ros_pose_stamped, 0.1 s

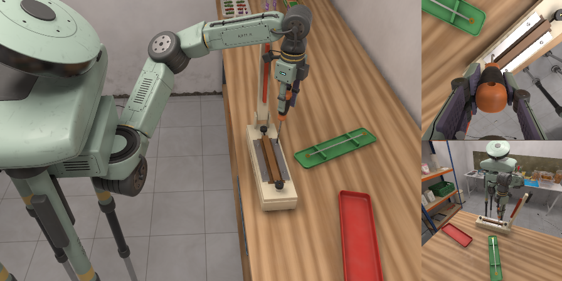R 687 200 236, 0 0 -100, -65 -76 0, 31. Base. Camera 443 -657 889, 2 73 -68, 100 -4 -1
pose: {position: {x: 0.6872, y: 0.2005, z: 0.2365}, orientation: {x: 0.939, y: -0.345, z: 0.001, w: 0.002}}
gripper: {position: 0.0308}
base: {forward: 0.0000, left: 0.0000, turn_left: 0.000}

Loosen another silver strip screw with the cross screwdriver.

pose: {position: {x: 0.6878, y: 0.2054, z: 0.2325}, orientation: {x: 0.996, y: -0.095, z: 0.002, w: 0.001}}
gripper: {position: 0.0217}
base: {forward: 0.0001, left: 0.0003, turn_left: 0.000}
